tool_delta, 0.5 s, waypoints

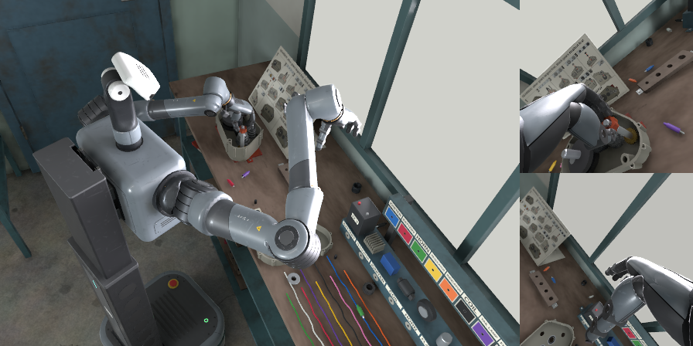R 250 854 907, 0 100 0, 72 0 69, 96, tips 17 -13 122, 29 106 123, 6 107 125, -18 107 121. L -10 1139 1247, -1 100 0, -92 -1 -40, 23, tips 17 -27 123, 25 -66 125, 6 -65 124, -14 -42 57. Base. Camera 1303, 4 75 66, 100 -5 0

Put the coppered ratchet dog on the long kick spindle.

R501501500 L500499562496500500485t502487497i499507498m500506498r500501501 B500500500
